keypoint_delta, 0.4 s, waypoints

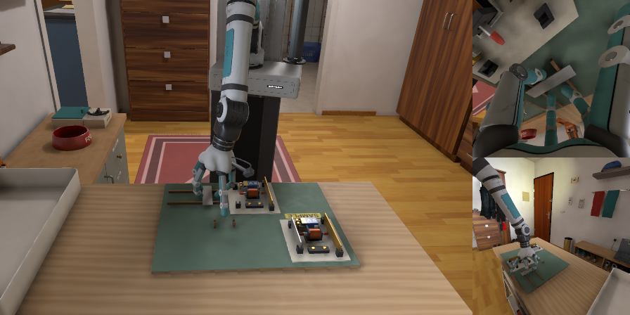R -57 584 907, -24 97 -2, -97 -24 -9, 38, tips 0 -27 146, 113 -37 129, 16 22 147, -16 22 147, -110 -35 132. Base. Camera 618, 2 46 89, 100 -4 0

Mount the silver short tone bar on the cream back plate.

R500505501503502500495499499t500500500i500500500m500500500r501500500l497499497 B500500500
